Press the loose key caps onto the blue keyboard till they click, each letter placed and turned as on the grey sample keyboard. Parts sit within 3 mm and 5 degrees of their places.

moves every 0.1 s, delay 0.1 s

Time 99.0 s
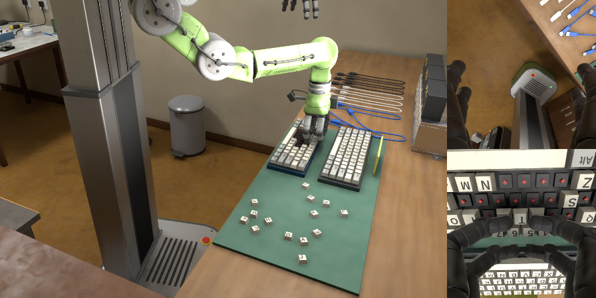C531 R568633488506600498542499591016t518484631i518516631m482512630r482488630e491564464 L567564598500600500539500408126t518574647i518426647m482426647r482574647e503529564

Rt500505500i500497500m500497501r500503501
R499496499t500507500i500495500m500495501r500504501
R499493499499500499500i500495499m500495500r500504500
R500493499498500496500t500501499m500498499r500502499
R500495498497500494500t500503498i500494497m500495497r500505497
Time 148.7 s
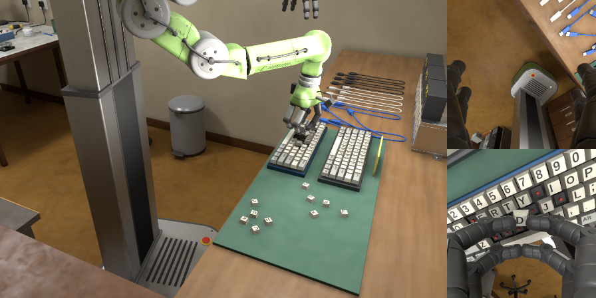C531 R557629494496600503429499430009t518488631i518513631m482506630r482493630e487563463 L567564598500600500539500408126t518574647i518426647m482426647r482574647e503529564

R503501520501481500500
R502501515501481499500
R500503508500481499500
R499507503500488500500
R499510500
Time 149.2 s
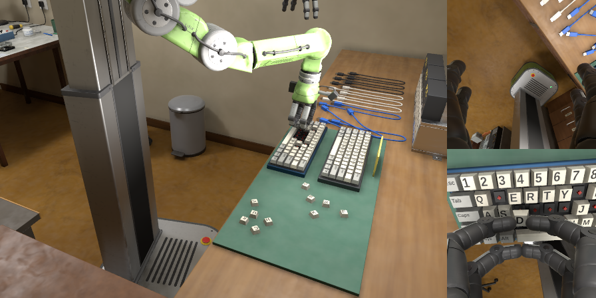C531 R558631502495600501457499410009t518488631i518513631m482506630r482493630e491560468 L567564598500600500539500408126t518574647i518426647m482426647r482574647e503529564

R499507499
R499503499501500499500
hold
hold
Rt500502499i500496499m500497499r500502499
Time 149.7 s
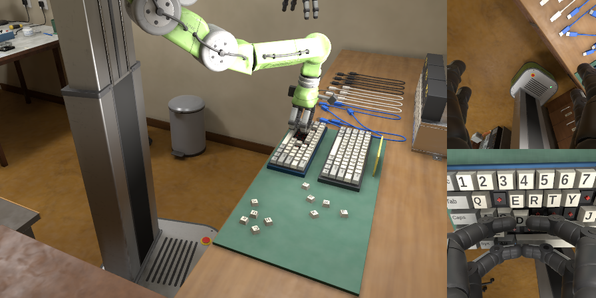C531 R558634502495600502458500409009t518488631i518513631m482506630r482493630e492560469 L567564598500600500539500408126t518574647i518426647m482426647r482574647e503529564

R499499498500501501500t500501500i500499500m500499500r500501500
Rt500499500i500501500m500501500r500499500
Rt500498500i500502500r500499500
Rt500497500i500503500m500502500r500498500
Rt500497500i500504500m500508500r500493500
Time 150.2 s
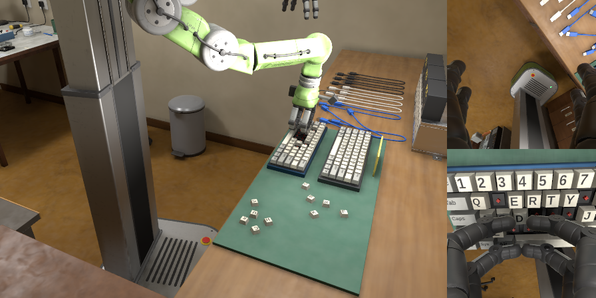C531 R558634502494600502457499410011t518486631i518513631m482507630r482492630e492560469 L567564598500600500539500408126t518574647i518426647m482426647r482574647e503529564

Rt500499500i500502500
hold
Rt500505499i500496499m500497500r500503500
R499496499t500506500i500495500
R499493499i500495500
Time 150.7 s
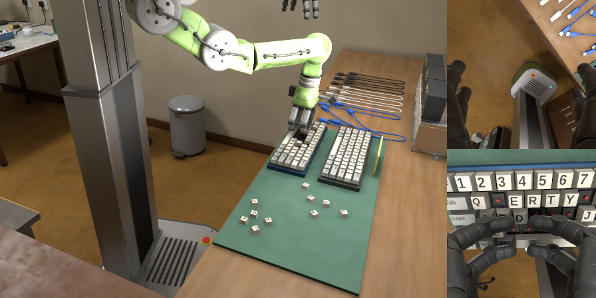C531 R558633502494600502457499410012t518487631i518515631m482513631r482487630e492560469 L567564598500600500539500408126t518574647i518426647m482426647r482574647e503529564

R498493500502499503500t500501500i500499500m500499500r500501500
R498496500504499507500t500502498i500496497m500496497r500504498
Rt500500499i500498499m500499499r500501500
R499500499t500502499i500495498m500496498r500504498
Rt500503499i500494498m500494498r500505498
